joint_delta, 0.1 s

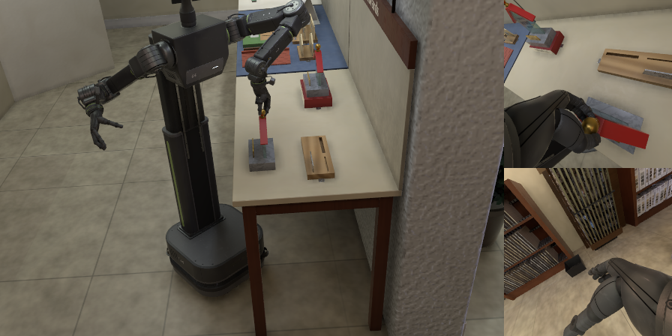R joints -55 18 82 135 80 -60 73, 234 -512 313, 79 39 -47, 27 -91 -30, 81, tips 13 -10 103, 18 89 104, 3 90 105, -11 90 102, -24 88 86. L joints 111 29 -122 125 97 -70 -160, 381 80 221, 17 -45 -87, 32 -81 49, 22, tips 12 -21 104, 20 -55 105, 5 -57 105, -9 -36 47, -18 -35 43. Torso joints 869. Base. Camera 1879 -1162 1246, -66 51 -55, 65 76 -7

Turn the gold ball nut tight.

R500500501500501500500500 L504500498504494500462502t500501500i500499500m500499500r500500500l501501501 B500500500
